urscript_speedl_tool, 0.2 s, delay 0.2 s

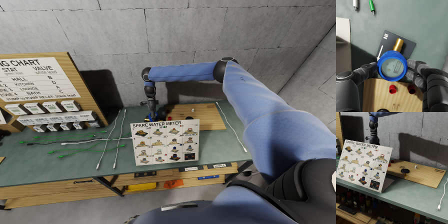R -121 734 663, 0 100 0, -15 0 99, 71, tips 0 -47 176, 15 46 178, -15 46 178. Base. Head -16 46. Camera 832, 0 72 69, 100 0 0

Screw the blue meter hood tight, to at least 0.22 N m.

speedl(in_tool([0.000, 0.000, 0.000, 0.00, 0.00, 0.00]), a=5)
rq_move(159)
set_thumb([0.000, -0.052, 0.008])
set_index([0.000, 0.039, 0.005])
set_middle([0.000, 0.044, 0.006])
set_base([0.000, 0.000, 0.00])
set_head([0.00, 0.00])
